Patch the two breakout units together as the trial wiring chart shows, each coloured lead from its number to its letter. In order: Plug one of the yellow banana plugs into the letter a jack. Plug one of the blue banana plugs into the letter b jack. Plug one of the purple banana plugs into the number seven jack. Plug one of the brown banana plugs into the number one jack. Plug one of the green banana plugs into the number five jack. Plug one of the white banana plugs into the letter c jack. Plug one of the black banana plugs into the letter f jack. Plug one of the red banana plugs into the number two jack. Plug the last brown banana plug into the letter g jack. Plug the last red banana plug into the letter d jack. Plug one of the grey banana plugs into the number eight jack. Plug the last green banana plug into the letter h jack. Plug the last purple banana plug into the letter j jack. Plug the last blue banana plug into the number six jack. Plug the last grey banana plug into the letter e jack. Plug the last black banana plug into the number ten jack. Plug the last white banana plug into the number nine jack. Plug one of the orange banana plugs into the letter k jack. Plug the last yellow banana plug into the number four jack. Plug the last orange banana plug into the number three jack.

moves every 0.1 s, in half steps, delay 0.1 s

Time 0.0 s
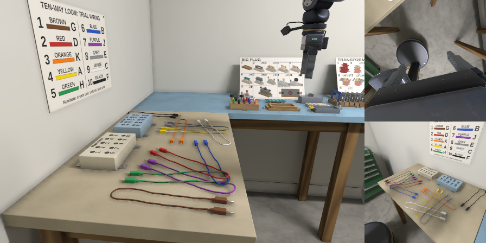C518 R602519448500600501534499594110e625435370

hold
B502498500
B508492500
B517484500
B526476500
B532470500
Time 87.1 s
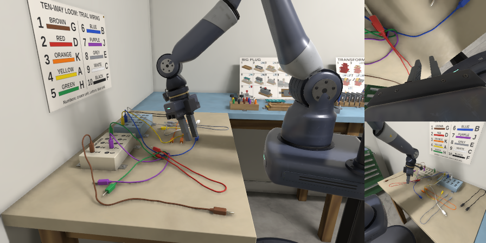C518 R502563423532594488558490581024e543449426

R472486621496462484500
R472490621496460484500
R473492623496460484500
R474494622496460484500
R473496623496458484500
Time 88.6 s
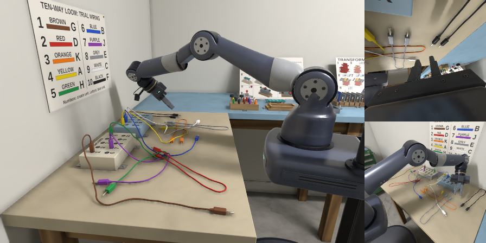C518 R482565515562574528459500591024e518500461

R494532531
R497526515
R499514507
hold
hold
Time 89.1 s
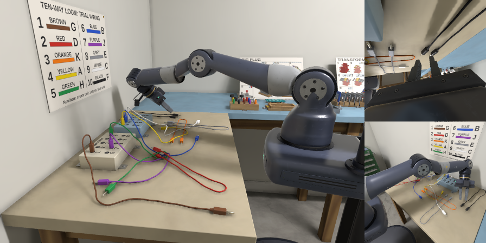C518 R481571522562573530457500590024e517510464

R501500497
hold
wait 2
R501498497
hold
hold
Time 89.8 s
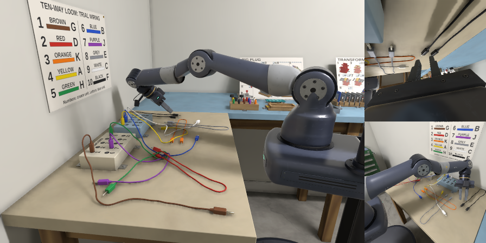C518 R481571521562573530457500590024e517509463

hold
R508512507500498500515
R516524512
R519528515497500499500
R518526513
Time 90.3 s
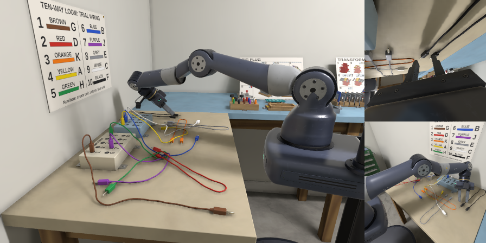C518 R483576523562573530456500590039e517510465

R515524508
R508514502
R504506500
hold
R502498499
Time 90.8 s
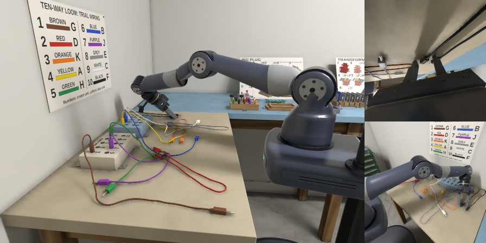C518 R485580524562573529456501590039e518510466

hold
hold
R502498499500498500461
hold
hold
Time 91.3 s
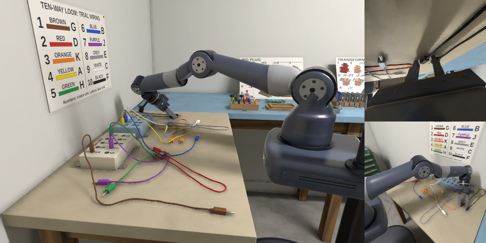C518 R485579524562573530456501590026e518510466

hold
hold
hold
R502496499
R502482499
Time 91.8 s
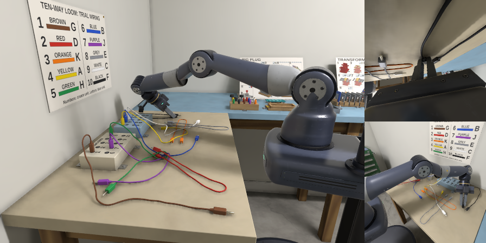C518 R485579524562573530456501590011e518510466

R501464497
R497446490498502508500
R492434481493502517500
R486426474488504529500
R479424461485506540500
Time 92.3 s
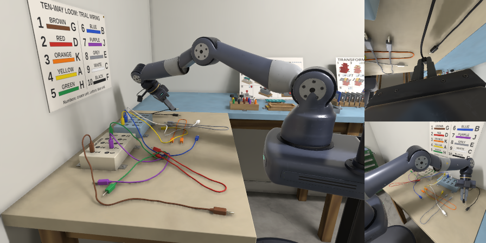C518 R482565521553581526457500590011e521494464

R468422444480506551500
R460422429477506560500
R452430419476506562500
R447438413475508563500
R444452407474508561500
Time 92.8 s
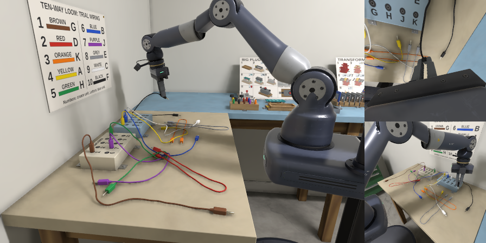C518 R471546502504600506463496593011e537463456

R439462403475506563500
R440478400476506562500
R440490400476506562500
R443510406477506560500
R449528416477506555500
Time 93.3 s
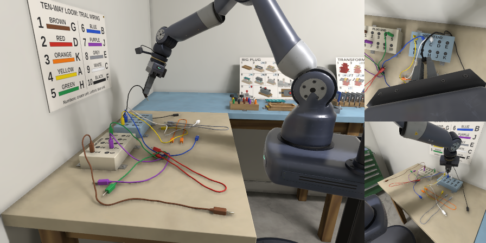C518 R454541476450585487471498596011e548450447

R462546441483504545500
R475558461488502533500
R486562478493502517500
R493558488497502506500
R499546494499500503500
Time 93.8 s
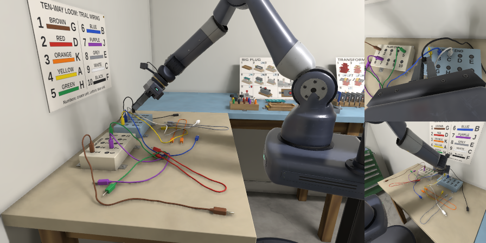C518 R447556466430569481474500596011e542456448

R501532497
R502516499
hold
hold
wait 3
R503496501
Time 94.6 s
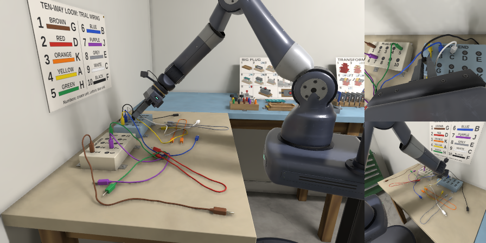C518 R447560465430568481474500596011e540458450

hold
hold
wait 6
R499498503499500503500
R498500505497500506500
R500502504
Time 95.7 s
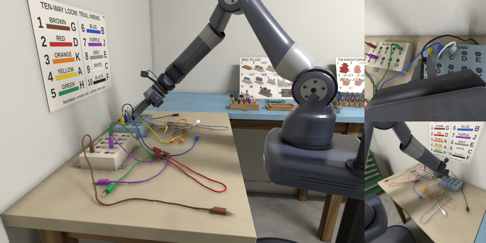C518 R447560466428567480473501596011e540458450

R501504502
R502506499
R502510499
R502512499
R502514499
